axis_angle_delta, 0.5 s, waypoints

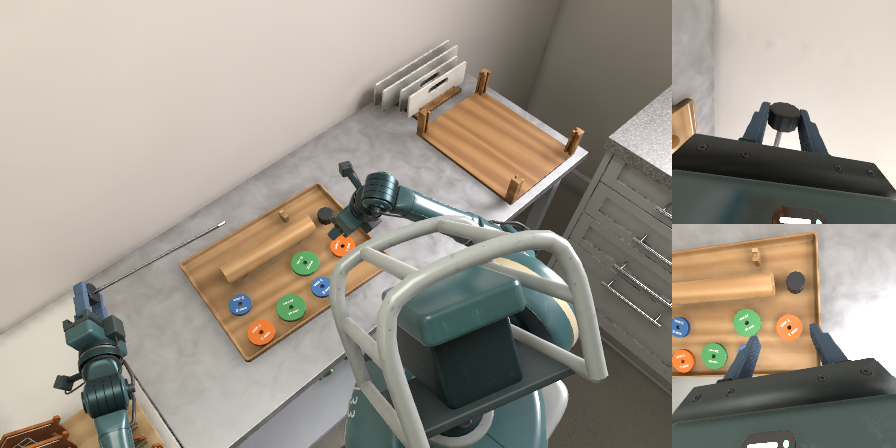R 464 -294 122, 43 -1 -90, -3 -100 0, 69. L 652 192 229, 91 -40 -7, 16 19 97, 39. Base. Camera -37 242 1148, 41 -41 -81, -73 -68 -2

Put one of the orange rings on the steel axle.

right position: 2.0 -0.5 -9.7; rotation: 0.39 0.16 -0.91 0.6
left position: 0.0 0.0 0.0; rotation: -0.97 -0.23 -0.04 0.1; gripper: 2.7
base: 0.0 0.0 0.0
